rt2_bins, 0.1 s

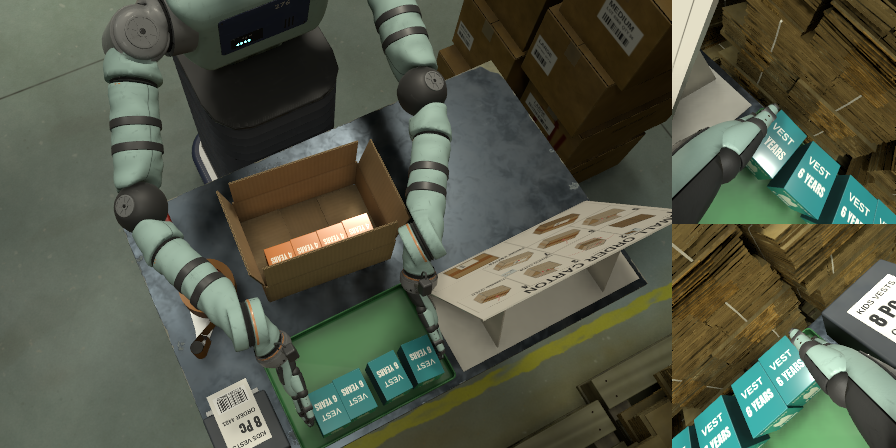R 761 -184 909, 37 82 -43, 53 -57 -63, 23, tips 47 87 62, 23 120 81, 4 124 91. L 763 -42 909, 36 -83 -43, -53 -56 63, 24, tips 47 -87 62, 22 -120 81, 4 -129 86. Base. Camera 912 -281 2092, -32 19 -93, 46 89 2

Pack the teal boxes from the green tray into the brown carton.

0 129 134 128 128 128 128 180 128 128 128 128 128 128 128 128 128 129 125 128 128 128 128 179 128 128 128 128 128 128 128 128 128 128 128 128
